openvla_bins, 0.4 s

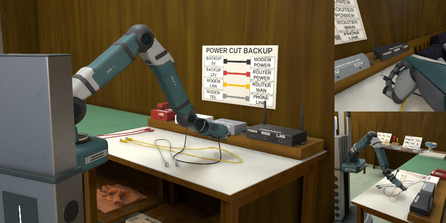R 223 117 1617, 19 52 83, 98 -2 -21, 0, tips 18 35 106, 19 56 108, 7 45 63. Base. Camera 453, -1 -98 -17

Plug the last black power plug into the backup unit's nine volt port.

110 131 126 66 88 110 0 128 128 128 128 128 128 128 128 128 128 128 128
